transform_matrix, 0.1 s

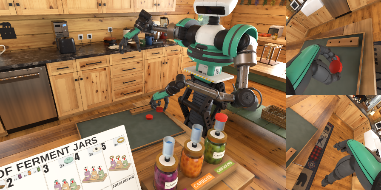R 432 -214 1272, 0 0 -100, 100 -7 0, 96, tips 15 -12 123, 21 106 124, 4 106 125, -13 107 122, -28 104 102. L 405 66 999, -1 -1 -100, -57 82 -1, 35, tips 15 -20 124, 24 -69 125, 7 -70 125, -10 -40 59, -21 -40 53. Base. Camera 966 781 1547, -47 -75 -46, -85 53 1
right matrix: 0.073 0.997 -0.005 0.432 0.997 -0.073 -0.005 -0.214 -0.005 -0.004 -1.000 1.272; gripper: 0.096; thumb: 0.015 -0.012 0.123; index: 0.021 0.106 0.124; middle: 0.004 0.106 0.125; ring: -0.013 0.107 0.122; little: -0.028 0.104 0.102
left matrix: -0.819 -0.573 -0.009 0.405 -0.573 0.819 -0.013 0.066 0.015 -0.006 -1.000 0.999; gripper: 0.035; thumb: 0.015 -0.020 0.124; index: 0.024 -0.069 0.125; middle: 0.007 -0.070 0.125; ring: -0.010 -0.040 0.059; little: -0.021 -0.040 0.053
base: 0.000 0.000 0.000

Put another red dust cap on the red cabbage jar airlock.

right matrix: 0.073 0.997 -0.005 0.432 0.997 -0.073 -0.004 -0.214 -0.004 -0.005 -1.000 1.272
left matrix: -0.720 -0.694 -0.009 0.431 -0.694 0.720 -0.006 0.104 0.011 0.002 -1.000 1.033; gripper: 0.020; thumb: 0.017 -0.038 0.120; index: 0.023 -0.061 0.123; middle: 0.006 -0.063 0.123; ring: -0.010 -0.041 0.057; little: -0.021 -0.041 0.052
